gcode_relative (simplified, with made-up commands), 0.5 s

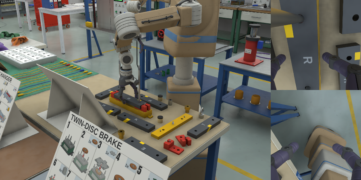R 302 -349 947, 0 0 -100, -92 -40 0, 65, tips 0 -41 145, 0 40 146. L 316 218 854, 0 -3 -100, 67 74 -2, 70, tips 0 20 146, 0 -67 146. Base. Camera 202 1570 1510, 5 -91 -40, -100 -5 -1

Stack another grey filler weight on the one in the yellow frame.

T1 G91 G1 X0.0 Y0.0 Z0.0 A0.0 B0.0 C0.0 S65.7
T2 G91 G1 X0.0 Y0.2 Z18.7 A0.0 B0.0 C0.0 S65.5
T2 M100 (index) 0.0 1.0 -0.1
